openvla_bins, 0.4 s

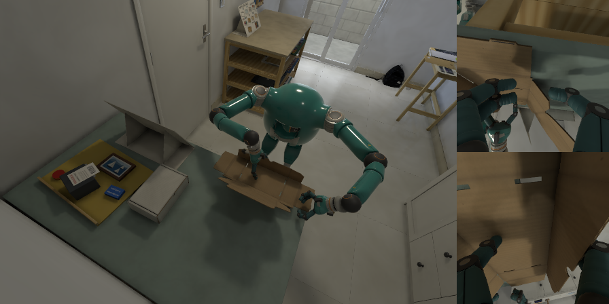R 172 89 1155, 28 65 70, 48 -73 49, 100, tips 0 -60 145, 12 58 147, -12 57 147. L 336 258 1021, -63 23 74, -41 71 -58, 45, tips 0 31 129, 12 -31 131, -12 -31 130. Base. Camera 1794, 7 -65 -75

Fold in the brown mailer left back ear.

128 128 128 128 128 128 205 128 128 128 128 128 128 128 129 128 122 138 128 129 126 129 91 128 128 128 128 128 128 128 128 128 128 128 128
